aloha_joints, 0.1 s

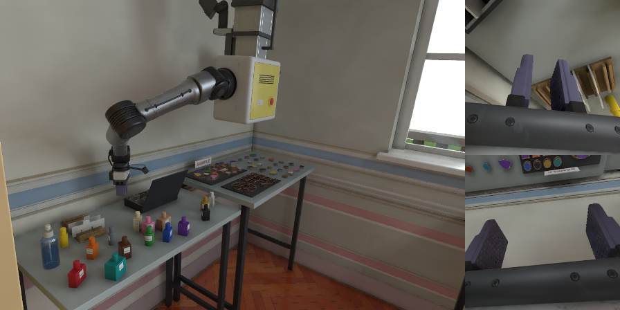R joints 120 74 -84 140 -57 105 -109, 281 -300 1442, 0 0 -100, 0 100 0, 94. L joints 34 69 -76 103 60 -57 81, 358 422 953, 0 -1 -100, -66 75 -1, 24. Torso joints 585. Base. Camera -643 1210 1476, 48 -84 -26, -85 -52 7
[0.587, 1.209, -1.318, 1.795, 1.051, -1.003, 1.410, 0.25, 2.100, 1.285, -1.469, 2.439, -0.993, 1.833, -1.900, 1.00, 0.585, 0.000, 0.000, 0.000]

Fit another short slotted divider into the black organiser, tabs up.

[0.561, 1.266, -1.288, 1.703, 1.148, -0.945, 1.404, 0.25, 2.100, 1.285, -1.469, 2.439, -0.994, 1.833, -1.900, 1.00, 0.585, 0.000, 0.000, 0.000]
